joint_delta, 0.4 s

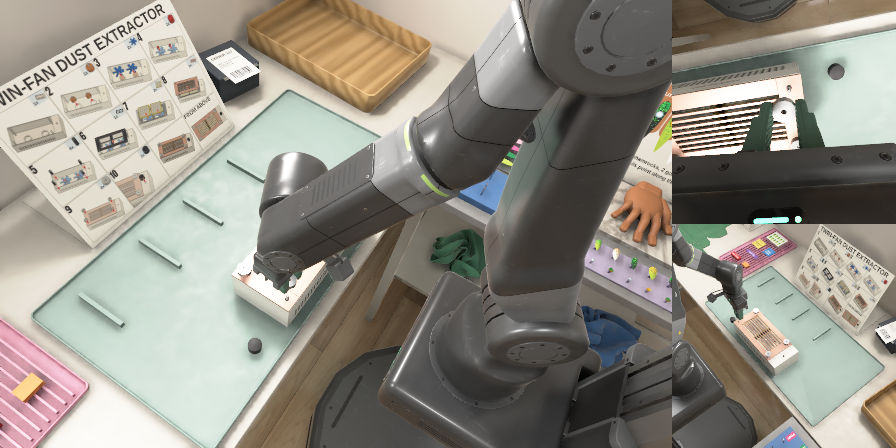R joints -26 26 117 -1 37 -148, 379 81 137, 0 -1 -100, 10 100 -1, 22. Torso joints 470. Base. Camera 205 380 790, 21 -54 -82, -85 -51 12

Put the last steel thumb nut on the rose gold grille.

R486498503504497467486 B500500500
